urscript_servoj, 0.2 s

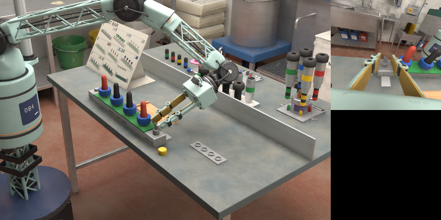R joints -11 70 59 -36 105 145, 840 -41 100, -57 -69 -45, -79 61 7, 42. Torso joints 123. Base. Camera 1460 -1376 939, -36 80 -47, 91 41 0
servoj([-0.1886, 1.2186, 1.0321, -0.6291, 1.8264, 2.5305])
rq_move(195)
set_torso([0.123])
set_base([0.000, 0.000, 0.0000])

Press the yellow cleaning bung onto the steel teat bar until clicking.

servoj([-0.1587, 1.1107, 1.1225, -0.5454, 1.6795, 2.3477])
rq_move(186)
set_base([0.000, 0.000, -0.0001])
